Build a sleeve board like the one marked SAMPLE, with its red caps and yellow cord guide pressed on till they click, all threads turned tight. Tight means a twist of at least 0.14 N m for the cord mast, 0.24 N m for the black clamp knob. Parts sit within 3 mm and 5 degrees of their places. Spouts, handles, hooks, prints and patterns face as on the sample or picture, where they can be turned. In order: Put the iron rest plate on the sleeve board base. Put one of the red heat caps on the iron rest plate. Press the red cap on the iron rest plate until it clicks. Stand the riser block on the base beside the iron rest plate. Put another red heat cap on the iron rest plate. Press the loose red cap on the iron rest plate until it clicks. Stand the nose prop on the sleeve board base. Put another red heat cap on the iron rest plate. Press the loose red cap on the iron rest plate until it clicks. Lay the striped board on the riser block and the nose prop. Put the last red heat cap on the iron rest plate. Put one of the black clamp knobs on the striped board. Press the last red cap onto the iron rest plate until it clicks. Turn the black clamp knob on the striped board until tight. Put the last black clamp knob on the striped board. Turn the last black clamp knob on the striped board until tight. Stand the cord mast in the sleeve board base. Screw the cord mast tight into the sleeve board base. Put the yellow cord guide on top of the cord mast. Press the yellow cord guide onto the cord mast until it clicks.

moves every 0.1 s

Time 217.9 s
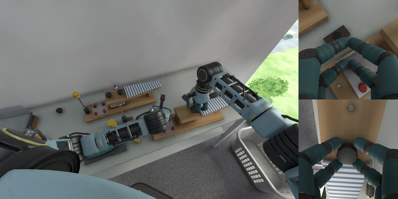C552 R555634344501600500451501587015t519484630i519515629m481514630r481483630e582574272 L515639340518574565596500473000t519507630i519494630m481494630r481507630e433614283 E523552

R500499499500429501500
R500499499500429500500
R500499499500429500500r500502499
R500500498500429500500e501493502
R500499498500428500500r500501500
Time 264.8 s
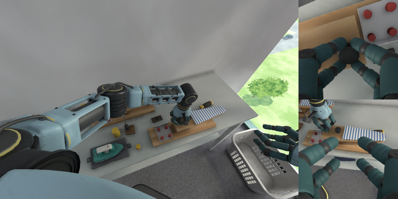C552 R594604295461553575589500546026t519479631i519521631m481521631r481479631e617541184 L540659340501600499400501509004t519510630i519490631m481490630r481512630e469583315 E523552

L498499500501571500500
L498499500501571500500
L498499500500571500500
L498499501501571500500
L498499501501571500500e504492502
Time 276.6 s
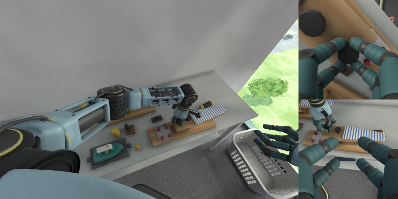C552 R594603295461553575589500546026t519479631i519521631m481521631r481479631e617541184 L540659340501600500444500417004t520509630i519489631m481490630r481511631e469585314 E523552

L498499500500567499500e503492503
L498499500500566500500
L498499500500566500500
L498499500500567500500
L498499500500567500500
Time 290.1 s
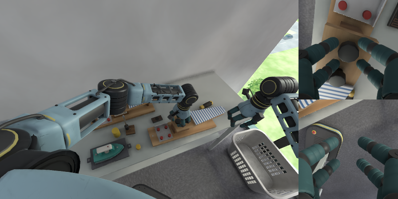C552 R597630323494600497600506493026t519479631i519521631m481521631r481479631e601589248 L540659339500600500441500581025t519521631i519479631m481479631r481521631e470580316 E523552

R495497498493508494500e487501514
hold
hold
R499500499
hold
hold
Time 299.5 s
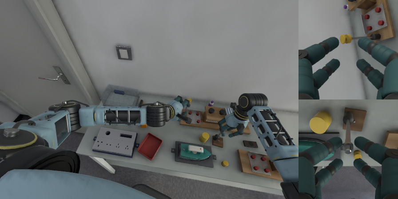C552 R597654321499600491599500485016t519484631i519516631m481516631r481484631e594596249 L540629339562557554471580448025t519521631i519479631m481479631r481521631e429597307 E523552

Rt500505500i500495500m500495500r500505500
Rt500505500i500494500m500495500r500505500
Rt500505500i500495500m500495500r500505500
Rt500501500i500499500m500495500r500505500
Rm500495500r500505500
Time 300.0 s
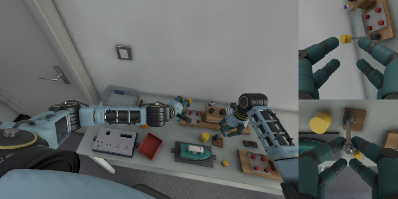C552 R597654321499600491599500485005t519490632i519511632m481509631r481491631e594596249 L540629339562557554471580448025t519521631i519479631m481479631r481521631e429597307 E523552

Rt500502499i500497499m500499500r500501500
Rt500506498i500491497m500495498r500505498
R499499499t500509497i500486495m500491495r500509495
R499496499t500510496i500484493m500488494r500512494
R499493499i500485493m500489494
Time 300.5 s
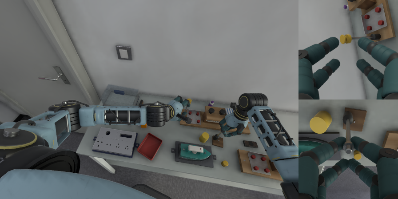C552 R596653321499600491599500485002t519491631i519510632m481506630r481494630e594596249 L540629339562557554471580448025t519521631i519479631m481479631r481521631e429597307 E523552

R499487499
R500483498
R504478494
R510476488
R520476477
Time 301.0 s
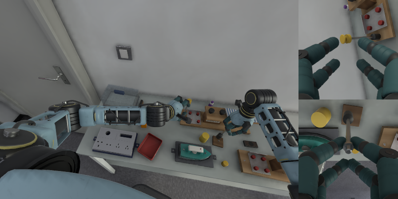C552 R599645319499600492599500485002t519491631i519510632m481505630r481494630e597595247 L540629339562557554471580448025t519521631i519479631m481479631r481521631e429597306 E523552

R529478466e525496471
R537484458e528495463
R541491453
R542499452
R541505453
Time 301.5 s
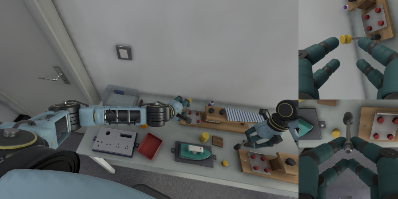C552 R615640301499600492599500485002t519491631i519510632m481505630r481494630e608593231 L540628339562557554471580448025t519521631i519479631m481479631r481521631e429597307 E523552

R535511460
R527514468
R517513479
R509510488
R503505494
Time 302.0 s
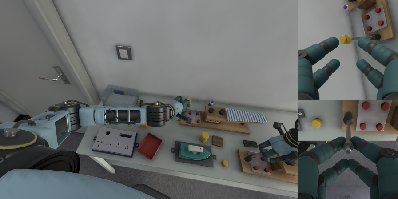C552 R625646291499600491599500485002t519491631i519510632m481505630r481494630e611592220 L540629339562557554471580448025t519521631i519479631m481479631r481521631e429597307 E523552

hold
hold
hold
R499499500
R499501501500500499500
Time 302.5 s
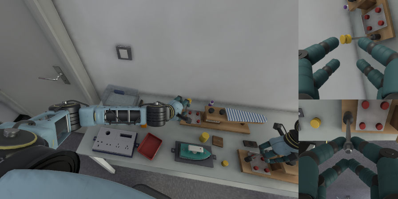C552 R625646290499600491599500485002t519491631i519510632m481505630r481494630e611592219 L540629339562557554471580448025t519521631i519479631m481479631r481521631e429597307 E523552

R499503501499500498500
R498505501
R498505500
R498506500
R498506499
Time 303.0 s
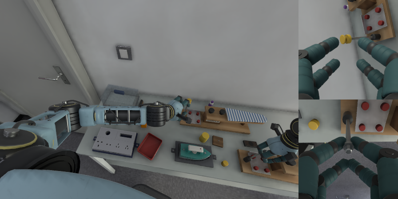C552 R625649291500600490599498485002t519491631i519510632m481505630r481494630e611592220 L540629339562557554471580448025t519521631i519479631m481479631r481521631e429597307 E523552

R499506499
R499505499
R499505499
hold
R500500500500500500500
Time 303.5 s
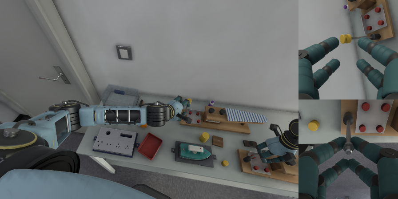C552 R625650291501600491599498485002t519492631i519510631m481505630r481494630e611593221 L540629340562557554471580448025t519521631i519479631m481479631r481521631e430597307 E523552

R500499499
hold
hold
hold
hold
R498499499
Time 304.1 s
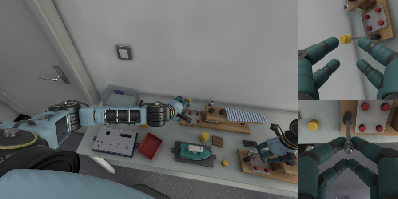C552 R625650291501600491599498485002t519492631i519510631m481505630r481494630e611593220 L540628339562557554471580448025t519521631i519479631m481479631r481521631e429597307 E523552

R499497499
R499496500
R499495499
hold
hold
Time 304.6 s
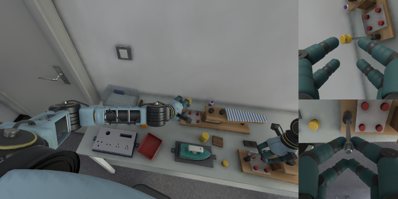C552 R625648291501600491599498485002t519491631i519510631m481505630r481494630e611592220 L540628339562557554471580448025t519521631i519479631m481479631r481521631e429597307 E523552

R499498499
hold
hold
hold
hold
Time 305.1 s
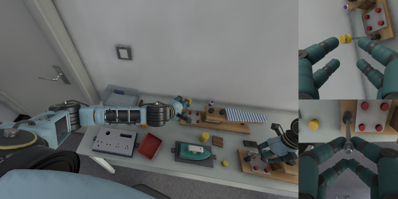C552 R625648291500600491599498485002t519491631i519510631m481505630r481494630e611592220 L540629339562557554471580448025t519521631i519479631m481479631r481521631e429597307 E523552

R498500499
R498502499
R498503500501500500500
R498504500
R499505500
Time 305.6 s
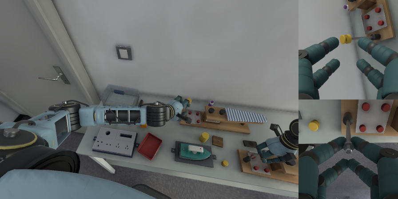C552 R625650291500600492599498485002t519491631i519510631m481505630r481494630e611593220 L540629339562557554471580448025t519521631i519479631m481479631r481521631e429597307 E523552

R499505499
R499505498
R499505498
R500499500
R500499500
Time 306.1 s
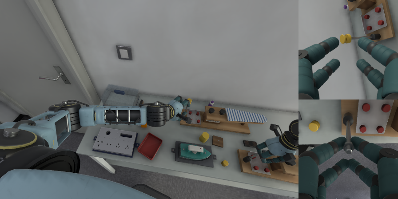C552 R625650291501600492599498485002t519492631i519510631m481505630r481494630e611593220 L540629340562557554471580448025t519521631i519479631m481479631r481521631e429597307 E523552

hold
hold
hold
hold
R499499498
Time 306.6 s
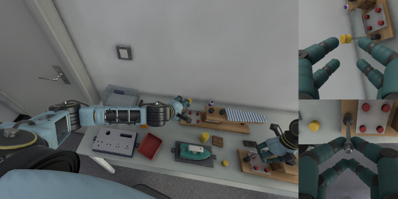C552 R625650291500600492599498485002t519492631i519510631m481505630r481494630e611593220 L540628340562557554471580448025t519521631i519479631m481479631r481521631e429597307 E523552

R499497498
R499496499
R499495499
hold
hold
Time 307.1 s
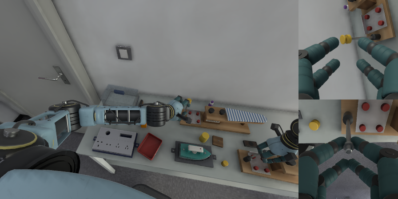C552 R625649291500600492599498485002t519491631i519510631m481505630r481494630e611593220 L540628339562557554471580448025t519521631i519479631m481479631r481521631e429597307 E523552

R499498499
hold
hold
hold
hold
R499500499
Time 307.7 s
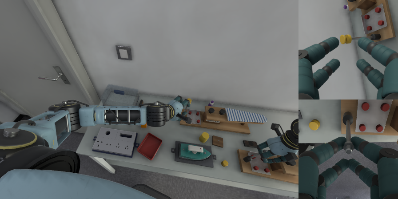C552 R625648291500600491599498485002t519491631i519510631m481505630r481494630e611592220 L540629339562557554471580448025t519521631i519479631m481479631r481521631e429597307 E523552

R499502499501500500500
R499504499
R499504499
R499504499
R498504499
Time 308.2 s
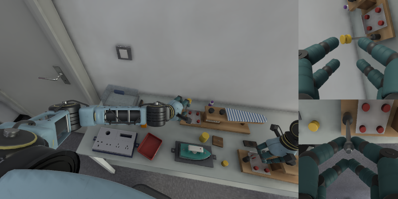C552 R625650291500600492599499485002t519491631i519510631m481505630r481494630e610593219 L540629339562557554471580448025t519521631i519479631m481479631r481521631e429597307 E523552

R498504499
hold
hold
hold
R497502500500514500500t500511495i500483492m500487493r500513493
R495502501500528500500
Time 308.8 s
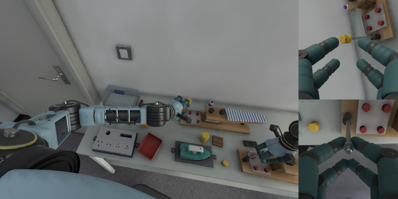C552 R625651291500600493599498484002t519491631i519509631m481505630r481494630e610593219 L540629340562557554471580448025t519521631i519479631m481479631r481521631e429597307 E523552

R493502502500543500500
R493501503499551500500
R493502504499555500500
R494502505499555500500
R495502505499552500500
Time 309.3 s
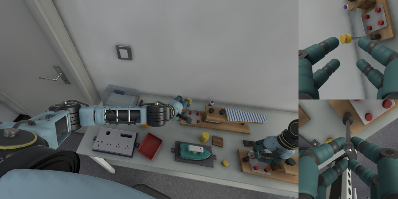C552 R622651293496600494568499426002t518492631i519509631m481505630r481494630e606598221 L540629340562557554471580448025t519521631i519479631m481479631r481521631e429597307 E523552

R496502505499545500500e491508506
R498502503499530500500
R499502501500515500500
hold
hold
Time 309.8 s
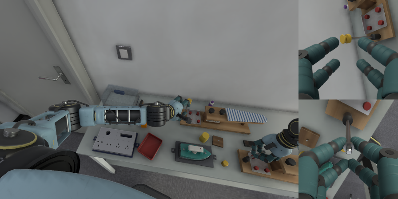C552 R621651295493600497524499403002t518492631i519509631m481505630r481494630e604600222 L540629340562557554471580448025t519521631i519479631m481479631r481521631e429597307 E523552

hold
R499501498t500506498i500491496m500493497r500507497
R499501498499497500500t500501500i500501500m500499500r500499500
R500501496499482500500t500498500i500502500m500502500r500498500
R502501493500464501500t500496500i500504500m500504500r500496500
R504500491500446501500t500493500i500506500m500508500r500493500
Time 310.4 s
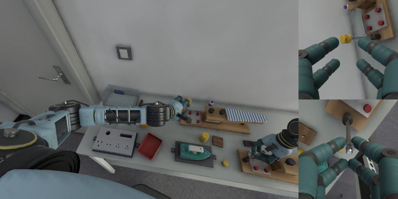C552 R621651294494600496541498409006t518489631i519512632m481507630r481492630e605599222 L540629339562557554471580448025t519521631i519479631m481479631r481521631e429597307 E523552

R506499491500435501500t500492499m500508500r500493500
R508498492500430501500t500496500i500503500
R509499494501429501500t500499500
R509499496501428501500
R510499499501428501500r500499500
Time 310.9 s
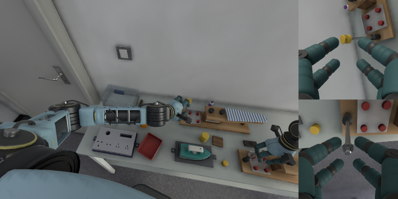C552 R625651291500600492597499477017t518483631i519516632m481515631r481485631e610594219 L540628339562557554471580448025t519521631i519479631m481479631r481521631e429597307 E523552

R510499501500428501500
R510499503500428501500e510485501
R508499505500428501500
R507499507501428501500
R504499509501428501500
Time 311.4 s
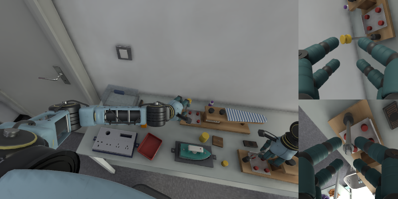C552 R629651293506600496557500582017t518484631i519516632m481515631r481484631e614588219 L540629339562557554471580448025t519521631i519479631m481479631r481521631e429597307 E523552

R502499509501428501500
R500499510501428500500
R498499510501428500500
R495499510501428500500
R493499509500428501500
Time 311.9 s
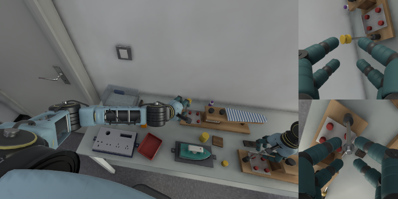C552 R630651298506600504453499588017t518484631i519516632m481515631r481484631e616585220 L540629339562557554471580448025t519521631i519479631m481479631r481521631e429597307 E523552

R491499507500428500500
R490499505500428501500
R488499503501428501500
R489499501501428501500
R488499498501428500500
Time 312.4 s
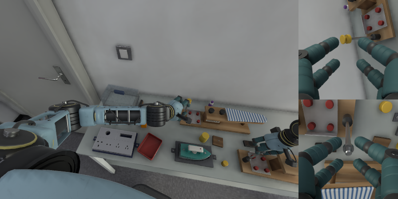C552 R626651300499600507401498511017t518484631i519516632m481515631r481484631e617583221 L540629339562557554471580448025t519521631i519479631m481479631r481521631e429597307 E523552

R489499496500429500500
R490499494500434500500
R492499494500443501500
R495499495500462501500
R497499498
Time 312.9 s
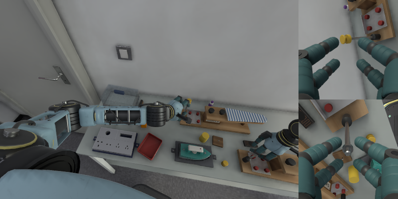C552 R622651298493600503439498420017t518484631i519516632m481515631r481484631e617581221 L540629339562557554471580448025t519521631i519479631m481479631r481521631e429597307 E523552

hold
hold
hold
R498499499502500500500t500505500i500494499m500496500r500504500e502497499
R498500500503500499500
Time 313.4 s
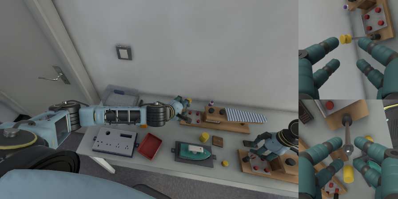C552 R622651298493600503443498418015t518485631i519516631m481515631r481485631e618581221 L540629339562557554471580448025t519521631i519479631m481479631r481521631e429597307 E523552

Rt500505500
Rt500505500i500495500m500496500r500504500
Rt500505500i500496500r500504500
R499499500500503500500t500501500i500501500m500496500
R500500501500518500500t500499500m500496501r500504501
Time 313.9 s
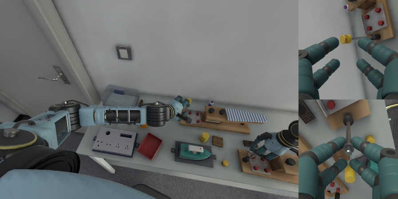C552 R622651298494600505442501419006t518490632i519512631m481509631r481491631e618580221 L540628339562557554471580448025t519521631i519479631m481479631r481521631e429597307 E523552

R502500503500535500500r500504501
R505500504500553500500m500496501r500504501
R507499504500563499500t500504498i500496498m500497498r500503498
R509499502500568499500t500508497i500489496m500491495r500508495
R509499500500570499500t500512495i500484493m500486491r500514491
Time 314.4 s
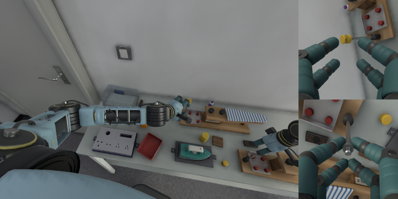C552 R624651300499600508402501478004t518490631i519510630m481506631r481493631e617582220 L540628339562557554471580448025t519521631i519479631m481479631r481521631e429597307 E523552

R509499498500571499500i500485493m500486492r500514492
R508499496500571499500
R507499493500571499500
R506499492500570499500i500486494
R504499491500570499500
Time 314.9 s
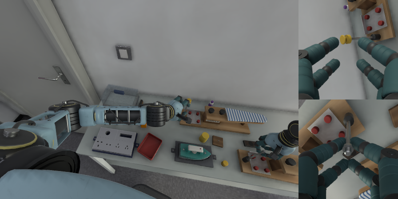C552 R629652298508600504442501581002t518491631i519509630m481505630r481494630e616585220 L540628339562557554471580448025t519521631i519479631m481479631r481521631e429597307 E523552

R502499490499570499500e496505503
R500499489499571500500
R497499489500571500500
R495499489500571499500
R493499490500570499500
